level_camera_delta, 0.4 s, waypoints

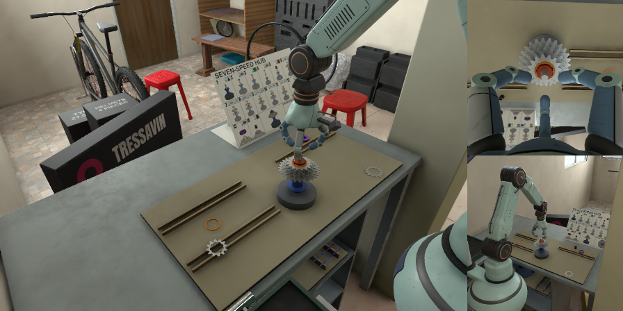R 161 487 696, -1 100 0, -98 -1 -19, 46, tips 0 -31 132, 27 15 132, -27 15 132. Base. Camera 1490, -3 58 81, 100 4 0

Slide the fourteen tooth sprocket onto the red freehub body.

R499488500500500500499t500500500i500500500m500500500
